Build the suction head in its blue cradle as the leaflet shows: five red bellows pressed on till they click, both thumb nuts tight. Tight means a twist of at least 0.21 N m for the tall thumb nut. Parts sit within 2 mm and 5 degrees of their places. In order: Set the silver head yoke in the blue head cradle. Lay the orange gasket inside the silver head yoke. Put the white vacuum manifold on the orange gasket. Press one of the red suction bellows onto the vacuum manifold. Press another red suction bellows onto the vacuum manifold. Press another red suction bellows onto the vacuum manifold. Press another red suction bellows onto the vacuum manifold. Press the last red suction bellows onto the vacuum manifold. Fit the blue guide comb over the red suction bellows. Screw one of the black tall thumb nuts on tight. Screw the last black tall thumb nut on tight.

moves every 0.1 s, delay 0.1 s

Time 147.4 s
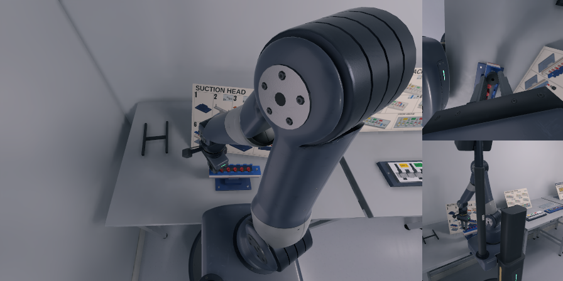C556 R504659322500600500466500594027e526529282 E498556

R501500499499552500500
R501500499500552500500
R501500500500552501500
R501500500499552501500
R500500500499553501500
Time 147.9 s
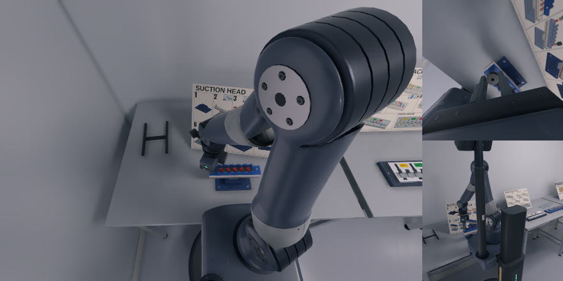C556 R504659322500600500550500586027e526529282 E498556

R500500499500553500500
R500500499500551501500
R501500500499552501500
R501500500499553501500
R500500500500553501500
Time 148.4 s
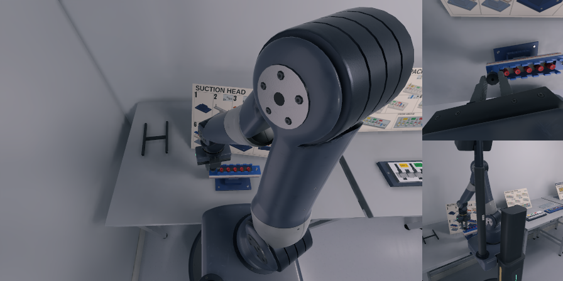C556 R504659322501600500600499496027e526529282 E498556

R500500499500552501500
R500500500500552501500
R500500500500552501500
R500500500500552501500
R500500500500553501500
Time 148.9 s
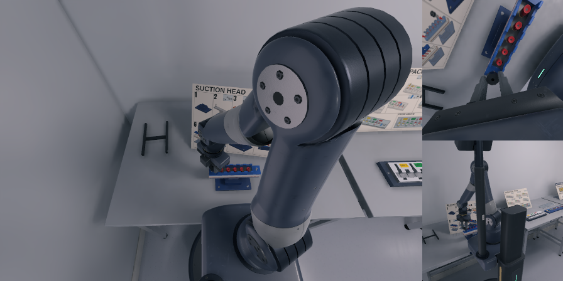C556 R504659322501600500560499420027e526529282 E498556

R500500500501552501500
R500500500501552501500
R500500500500552501500
R500500500500552501500
R500500500500545500500
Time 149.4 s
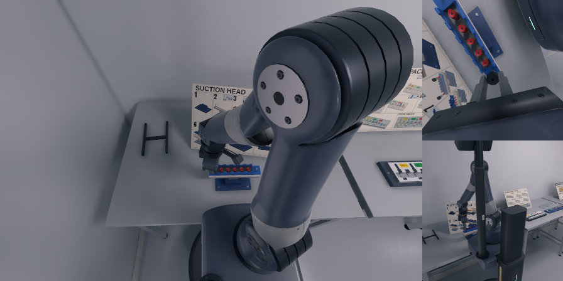C556 R504659322500600500468500405027e526529282 E498556

R500500500500534500500
R500500500500519500500
R501500500500508500500
hold
hold
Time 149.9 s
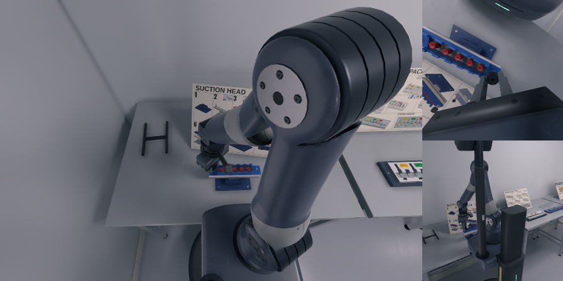C556 R504659322500600500431500428027e526529282 E498556

R500500500500489500510
R500500500500476500508
R501500499500463500500
R501500499500453500500
R501500500500449500500
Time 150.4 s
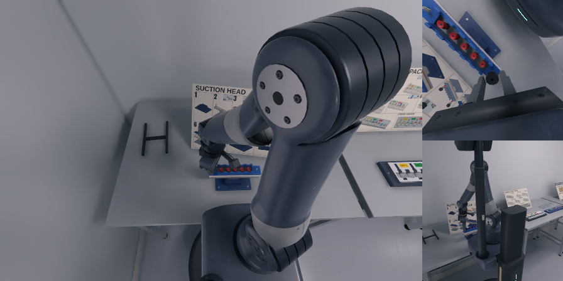C556 R504659322500600500466500406035e526529282 E498556

R501500500500449500500
R501499500500448500500
R501499500500448500500
R501500500500448500500
R501500499500447500500
